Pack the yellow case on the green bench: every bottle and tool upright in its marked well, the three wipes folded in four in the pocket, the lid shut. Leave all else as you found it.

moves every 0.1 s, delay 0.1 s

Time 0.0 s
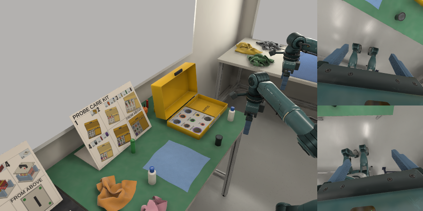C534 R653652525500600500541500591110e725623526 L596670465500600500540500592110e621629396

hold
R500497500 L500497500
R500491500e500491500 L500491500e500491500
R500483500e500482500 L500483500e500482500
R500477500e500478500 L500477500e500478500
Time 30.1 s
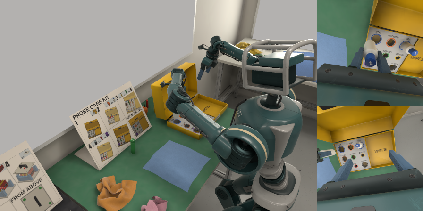C534 R568672587479596515560500580098e645654585 L527705547501600499560500580035e525644474

L501515506
L500515502
L499513500
L500510500
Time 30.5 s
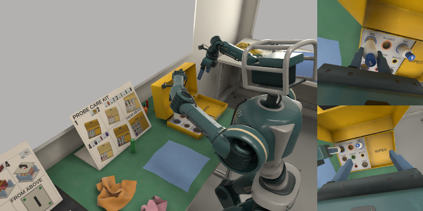C534 R568672587479596515560500580098e645654585 L528712550501600500560500580035e526648476

L500507500
L500504500
L500502500
hold
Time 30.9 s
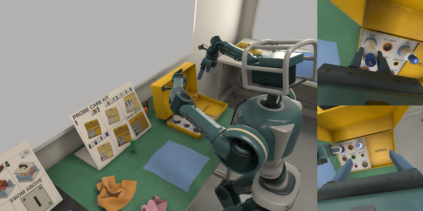C534 R568672587479596515560500580098e645654585 L528715550501600500560500580035e526649476

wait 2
L500500500
L500501500
L501503500
L501505500
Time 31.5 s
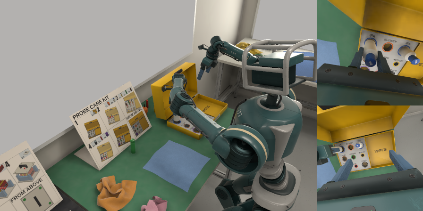C534 R568672587479596515560500580098e645654585 L528716550501600500560500580035e526650476

L501505500
L502505500
L502504500
hold
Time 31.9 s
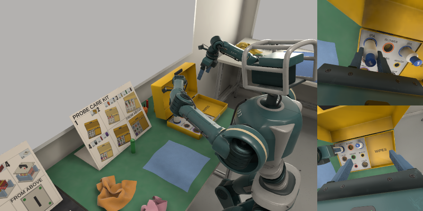C534 R568672587479596515560500580098e645654585 L529718550501600499560500580035e526651476

hold
L500500500
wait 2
L500500500
hold
L500501501
L500503501
L501504500
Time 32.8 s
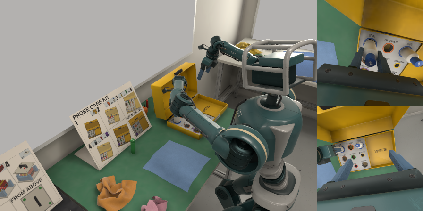C534 R568672587479596515560500580098e645654585 L529719550501600499560500580035e526651477

L500505500
L500506500
L500506500
L500506500
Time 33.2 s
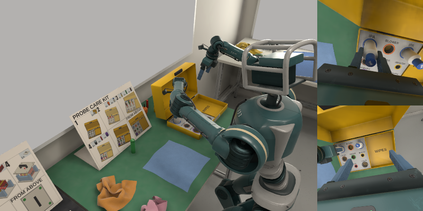C534 R568672587479596515560500580098e645654585 L529721550501600500560500580035e526653477

L500507500
L500507500
L500506500
L500504500
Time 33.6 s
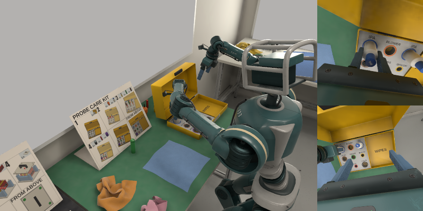C534 R568672587479596515560500580098e645654585 L529724550501600499560500580035e526654477

L500503500
L500502500
L499502500
hold
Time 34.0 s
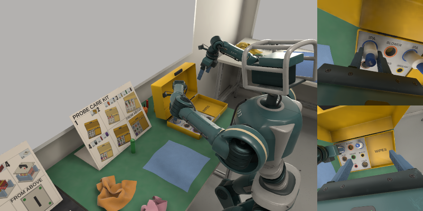C534 R568672587479596515560500580098e645654585 L529725550501600500560500580035e526655477

L500500500
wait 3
L500500500500500500517
hold
hold
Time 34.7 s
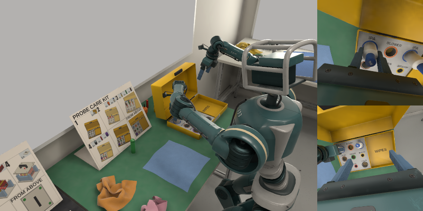C534 R568672587479596515560500580098e645654585 L529725550501600500560500580045e526655477

hold
hold
hold
L500498500
L500495500
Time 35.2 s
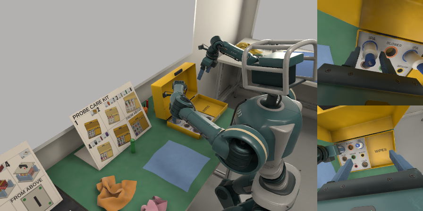C534 R568672587479596515560500580098e645654585 L529725550501600500560500580052e526655477

L500490500
L500486500
L500481500
L500478499
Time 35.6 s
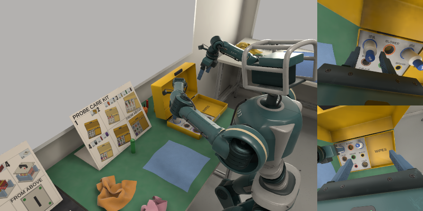C534 R568672587479596515560500580098e645654585 L529719550500600500560500580052e526652477

L501476499
L500475499
L499474494
L497476487500500500503
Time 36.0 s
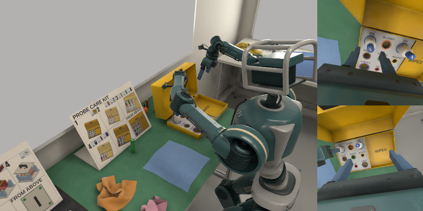C534 R568672587479596515560500580098e645654585 L529708549501600500560500580052e525646475

L493479478
L492483470500500500505e479478471
L491485466e478480467
L490486464e479484466
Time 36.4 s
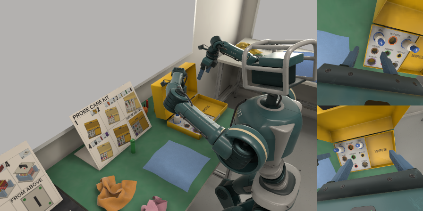C534 R568672587479596515560500580098e645653585 L525700537500600500560500580058e516637463

L490487465500500500500
L491486465500500500504
L491486465
L491486465
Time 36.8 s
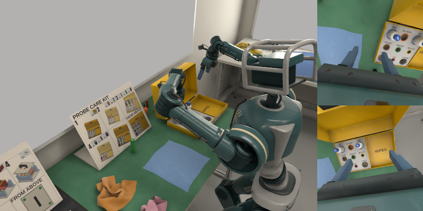C534 R568672587479596515560500580098e645654585 L521694521500600501560499580062e508631448

L490486465499500500500
L490486465499500500505
L491486465e494491465
L491487466
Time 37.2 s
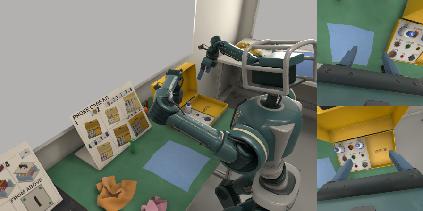C534 R568672587479596515560500580098e645653585 L517687506500600501560499580067e504628432

L491487466
L491487468500500500503
L492489473
L494492479
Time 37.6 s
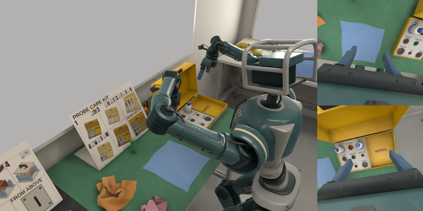C534 R568672587479596515560500580098e645653585 L513682492500600501560499580070e503627417

L497495486
L498496492
L499498496
hold
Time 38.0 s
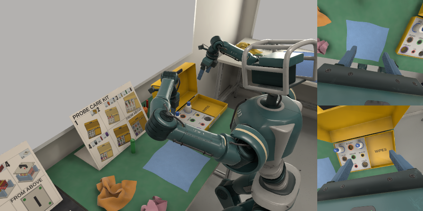C534 R568672587479596515560500580098e645653585 L512680488500600501560499580070e503627413

hold
hold
R497499501
R494498501500500499503
R488497502
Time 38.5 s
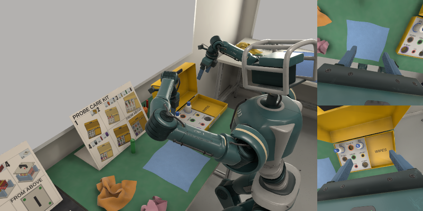C534 R566672587479597515560500580099e643653585 L512680488500600501560499580070e503627413

R483495504499500499505e483491499
R476492505498500498500e478484497
R471490506499500498503e473480495
R468489507499500498500e468482493
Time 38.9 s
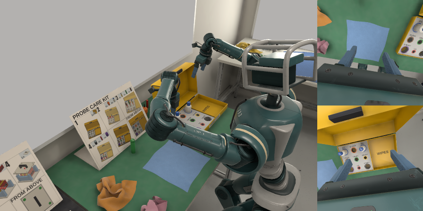C534 R556669589482597513559500580107e633647583 L512680488500600501560499580070e503627413

R467489508499500498500
R466490508499500498500
R467491508499499498503
R473497508
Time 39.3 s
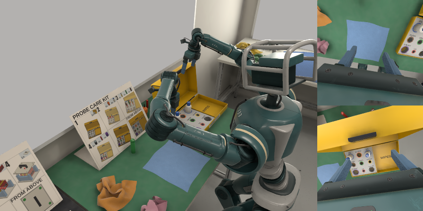C534 R542665593486598510559500581110e617641579 L512680488500600501560499580070e503627413

R480504508500500499500
R486509507
R490511506
R493510505
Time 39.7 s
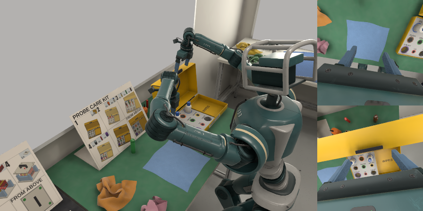C534 R535668596487599510559500581110e610641576 L512680488500600501560499580070e503627413

R495507504
R497505502
R498503501
hold
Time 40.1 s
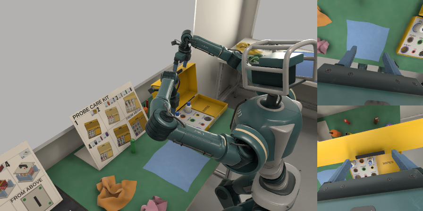C534 R533670597487599510559500581110e609642576 L512680488500600501560499580070e503627413

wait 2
R500501500
R499502501500500500496
R499504502500501501500
R498505501500501501496
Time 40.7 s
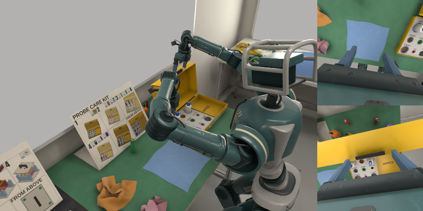C534 R533671597486599510559500581106e609643576 L512680488500600501560499580070e503627413

R498506501500501500500
R498505502500501500496
R499504502
R499502501500501500500
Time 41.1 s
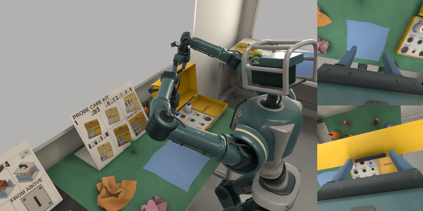C534 R532673598486598510560500580098e608644576 L512680488500600501560499580070e503627413

hold
hold
hold
R500500500500500500497
hold
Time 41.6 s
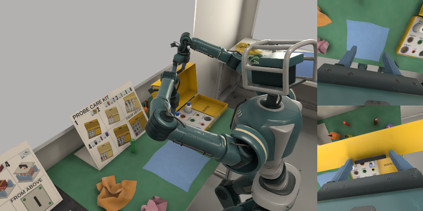C534 R532674598486598511561500579098e608644576 L512680488500600501560499580070e503627413

hold
R500500499500500500497
hold
R500500500500500500497
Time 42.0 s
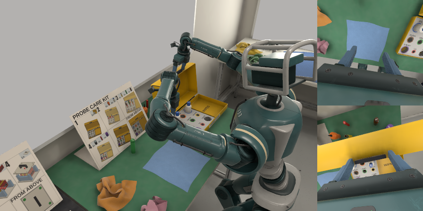C534 R532674598486598511561500579092e608644576 L512680488500600501560499580070e503627413

hold
R500500500500500500497
R500500500
R500500500500500500497
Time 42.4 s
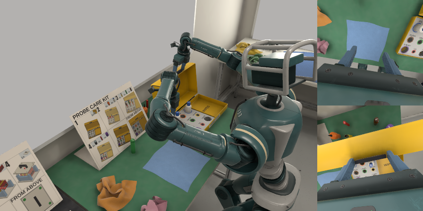C534 R532674598486598511561500579086e608644576 L512680488500600501560499580070e503627413

hold
R500500500500500500497
hold
R500500500500500500497
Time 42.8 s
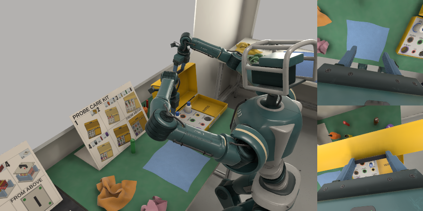C534 R532674598486598511561500579080e608644576 L512680488500600501560499580070e503627413

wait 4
R502499498
R505499497
R507499495
R508499494500499500500
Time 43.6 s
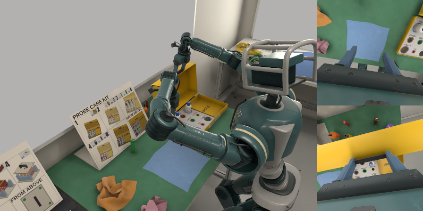C534 R533673597486598511561500579080e610644577 L512680488500600501560499580070e503627413

R510499493
R511499492
R513499491
R515500489
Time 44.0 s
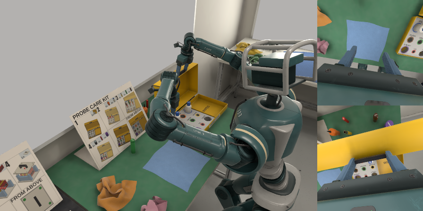C534 R537673594486598511561500580080e615645579 L512680488500600501560499580070e503627413

R517501488
R518502488
R518503488
R518504488
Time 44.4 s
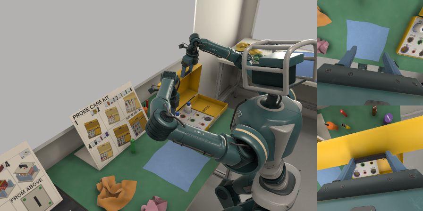C534 R545672589485598511561500580080e623646581 L512680488500600501560499580070e503627413

R517505488
R516505490
R514506491
R512506492
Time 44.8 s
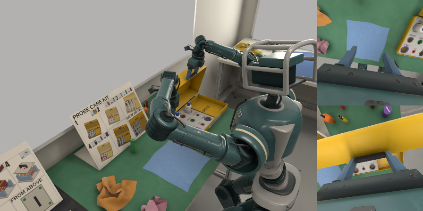C534 R552673583485598511561500579080e629648583 L512680488500600501560499580070e503627413

R510505494
R507505496
R506504497
R505504497
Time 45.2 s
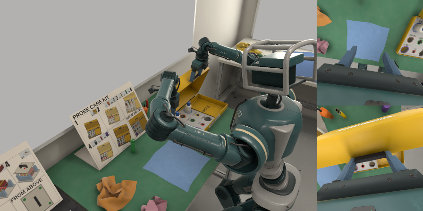C534 R556674581485598511561500579080e633649584 L512680487500600501560499580070e503627413

hold
hold
R500502501
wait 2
R502504500499500499500
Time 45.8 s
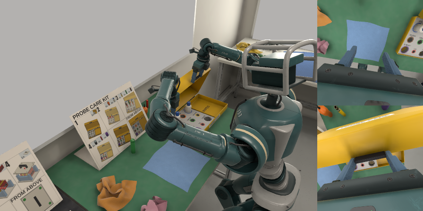C534 R557675580485598511561500579080e633649584 L512680488500600501560499580070e503627413

R505506498
R506506498
R506506497
R508506496
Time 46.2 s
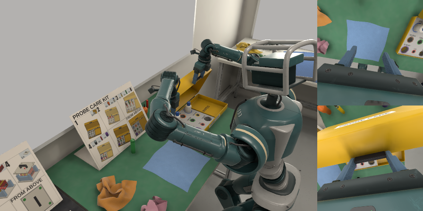C534 R559676578486598510561501579080e635650584 L512680487500600501560499580070e503627413

R509507496
R510508495
R511509494
R513510493500499499500
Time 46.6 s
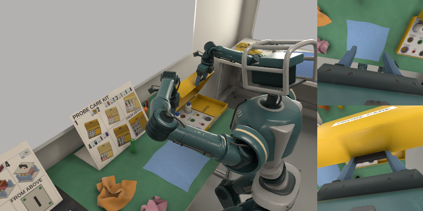C534 R564679575486598510561501579080e640651584 L512680487500600501560499580070e503627413

R514511492
R515513492
R516514491
R517516490
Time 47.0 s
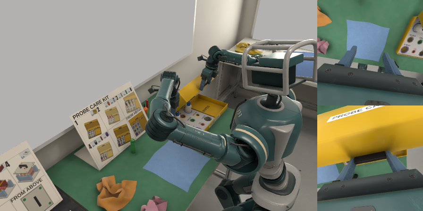C534 R570684570486598510561501580080e646654585 L512680487500600501560499580070e503627413

R517518490500500499500
R517520490
R517522490
R516523491e518504498
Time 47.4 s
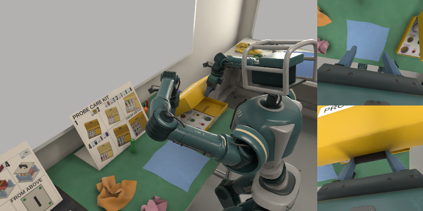C534 R577692565486598510561501579080e653657584 L512680487500600501560499580070e503627413

R515523492
R514524493
R514525493
R512524494
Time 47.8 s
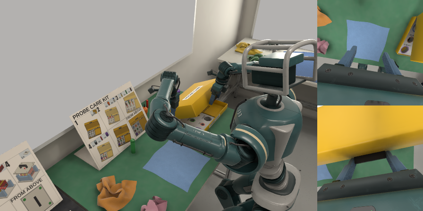C534 R583702560486598510561500579080e660659583 L512680487500600501560499580070e503627413

R511524494
R510523495
R508521496
R507519497
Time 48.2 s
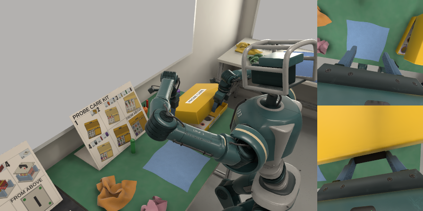C534 R587713558486598511561500579080e663662582 L512680488500600501560499580070e503627413

R506518497
R505517498499499499500
R505515498
R504513499
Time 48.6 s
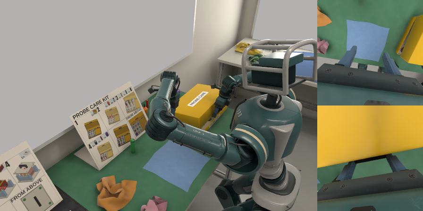C534 R589720556486598510561500580080e665664581 L512680488500600501560499580070e503627413

R503512499
R503510499
R502509499
R502508499
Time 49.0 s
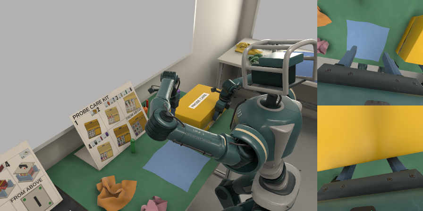C534 R590725556486599510561500580080e665666581 L512680488500600501560499580070e503627413

R502506500
R502504500
hold
hold
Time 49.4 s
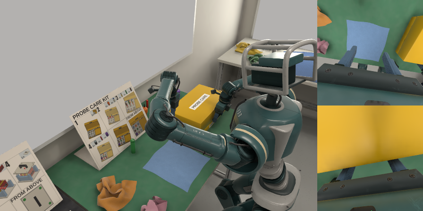C534 R590727556486599510560500580080e665666581 L512680488500600501560499580070e503627413

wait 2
R502501500
hold
R502501500
hold
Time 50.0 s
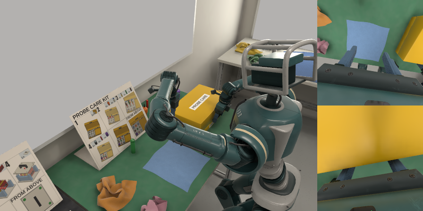C534 R590728556486599511560500580080e665666581 L512680488500600501560499580070e503627413

hold
hold
R502500500499500500520
hold
hold
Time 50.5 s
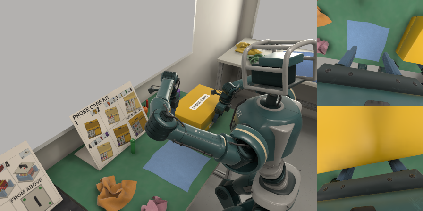C534 R591728556486599510561500579089e666666581 L512680488500600501560499580070e503627413

R499499500500500500500
hold
R499500500
hold
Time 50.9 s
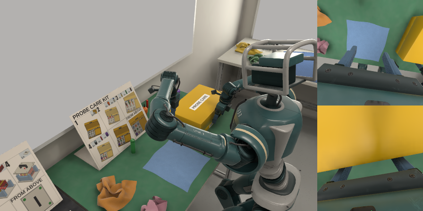C534 R590728556486599510561500579100e666666581 L512680488500600501560499580070e503627413

hold
R499498500 L498500497
R499494500501500500500 L495500493
R500487499 L492500486e501500486
R501480498 L489500480
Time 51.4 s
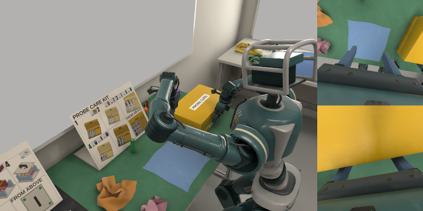C534 R590725556486598511561500580100e665666581 L510680484500600501560499580070e503628410

R503472499 L486499474
R503467499 L483500469499500501500
R502464499 L481500466
R502463500 L480499465
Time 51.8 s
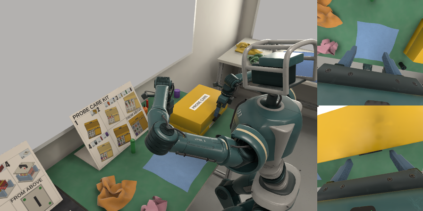C534 R591711555486598511561500579100e666662581 L503680471499600500560500580070e503632397

R497465506501502500500e495488502 L480499465e507510468
R491470514501503500497 L480500465e508510469
R484481523501505500500 L480500465e508512471
R478493530502507501497 L480500464
